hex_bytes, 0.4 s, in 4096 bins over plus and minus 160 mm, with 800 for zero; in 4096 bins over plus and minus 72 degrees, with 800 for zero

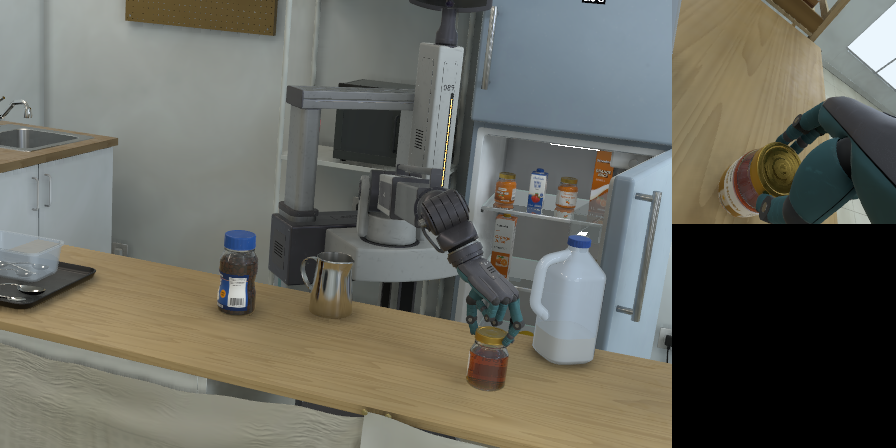R 325 570 1506, 1 100 1, 82 0 -57, 51, tips 15 14 122, 23 80 123, 5 80 123, -8 29 65, -17 31 57. Camera 670, 2 25 97, 100 -8 0

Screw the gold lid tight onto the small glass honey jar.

7FF80F80D7F77FCB729DB800800800800800800800800800800800800800800800
